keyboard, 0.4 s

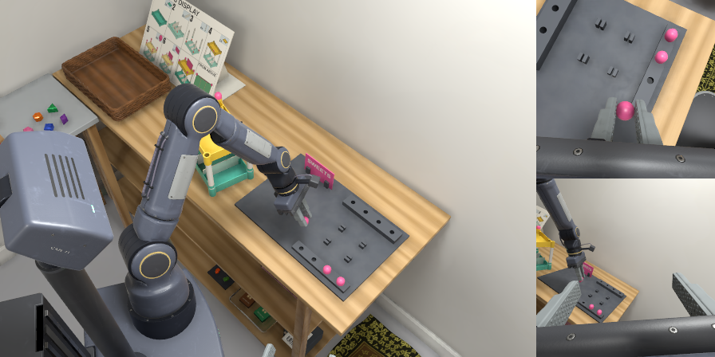R 53 881 295, 37 7 93, 85 -43 -31, 110. L 101 1198 788, 40 89 -20, -44 0 -90, 21. Base. Camera 1327, 0 79 61, 100 0 0

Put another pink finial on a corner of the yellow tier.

L> a48 r38 w76 q2 x21
